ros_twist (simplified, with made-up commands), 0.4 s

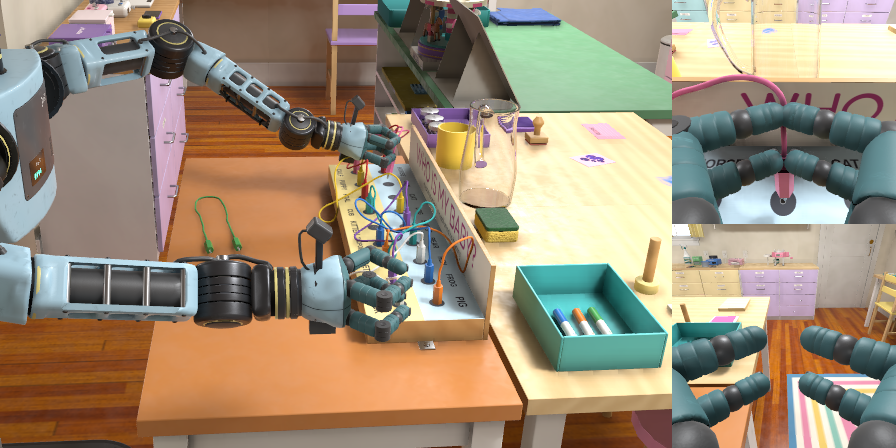R 642 -458 226, 100 0 0, 0 -100 1, 19, tips 19 -18 109, 19 18 109, -19 18 109, -19 -18 109. L 762 313 118, 98 0 -20, 0 -100 0, 0, tips 19 5 109, 19 -7 108, -19 -8 108, -19 8 108. Base. Camera 461 -1283 696, 9 90 -42, 100 -9 2

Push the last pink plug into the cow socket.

right_twist: {linear: {x: 0.000, y: 0.000, z: 0.000}, angular: {x: 0.00, y: 0.00, z: 0.00}}
right_gripper: {position: 0.019}
right_thumb: {thumb_x: 0.000, thumb_y: 0.000, thumb_z: 0.000}
right_index: {index_x: 0.000, index_y: 0.000, index_z: 0.000}
right_middle: {middle_x: 0.000, middle_y: 0.000, middle_z: 0.000}
right_ring: {ring_x: 0.000, ring_y: 0.000, ring_z: 0.000}
left_twist: {linear: {x: 0.006, y: 0.001, z: -0.018}, angular: {x: 0.00, y: 0.00, z: 0.00}}
left_gripper: {position: 0.000}
left_thumb: {thumb_x: 0.000, thumb_y: 0.000, thumb_z: 0.000}
left_index: {index_x: 0.000, index_y: 0.000, index_z: 0.000}
left_middle: {middle_x: 0.000, middle_y: 0.000, middle_z: 0.000}
left_ring: {ring_x: 0.000, ring_y: 0.000, ring_z: 0.000}
cmd_vel: {linear: {x: 0.000, y: 0.000}, angular: {z: 0.000}}
